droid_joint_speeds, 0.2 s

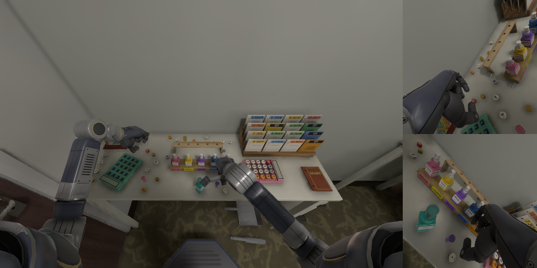R joints 64 21 -102 115 0 -78 32, 412 -83 86, 2 -3 -100, 98 20 1, 20, tips 17 22 106, 17 72 107, 6 44 74, -10 40 66, -21 39 59. L joints 57 40 -52 93 50 -82 -24, 521 279 153, 0 0 -100, -87 49 0, 14, tips 17 -26 106, 17 -68 108, 7 -43 74, -10 -40 65, -22 -39 59. Torso joints 634. Base. Head 0 48. Camera 111 1 694, 67 0 -74, 0 -100 0

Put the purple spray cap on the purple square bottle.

[0.64, 0.23, -0.90, -0.27, 0.09, 0.67, 0.23, 0.79, 0.000, 0.000, 0.000, 0.000, 0.000, 0.000, 0.000, 0.000, 0.000, 0.000, 0.000, 0.000, 0.000, 0.000, 0.000, 0.00, 0.00, 0.00, 0.00, 0.00, 0.00, 0.00, 0.85, 0.000, 0.000, 0.000, 0.000, 0.000, 0.000, 0.000, 0.000, 0.000, 0.000, 0.000, 0.000, 0.000, 0.000, 0.000, -0.001, 0.000, 0.000, 0.00, 0.00, 0.00]
